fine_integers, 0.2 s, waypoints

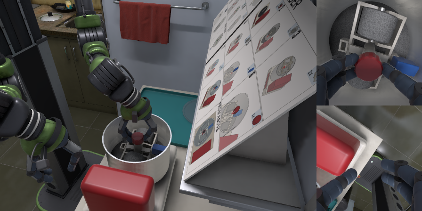R 386 -367 1082, 0 0 -100, -71 -71 0, 35, tips 0 -27 145, 12 25 146, -12 25 146. L 484 -140 1011, -1 0 -100, 94 33 -1, 30, tips 0 24 145, 12 -23 146, -12 -23 146. Base. Camera 729 -591 1556, -28 72 -63, 93 36 0
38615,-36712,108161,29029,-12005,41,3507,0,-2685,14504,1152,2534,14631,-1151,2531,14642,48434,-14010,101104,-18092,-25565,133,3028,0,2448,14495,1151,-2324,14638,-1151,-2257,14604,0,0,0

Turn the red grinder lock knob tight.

38597,-36742,108164,29025,-12004,46,3505,0,-2605,14498,1151,2499,14624,-1152,2519,14635,48425,-13841,101226,-25279,-18587,-27,1622,0,2053,14347,1151,-2030,14543,-1152,-2013,14506,-11,-2,0
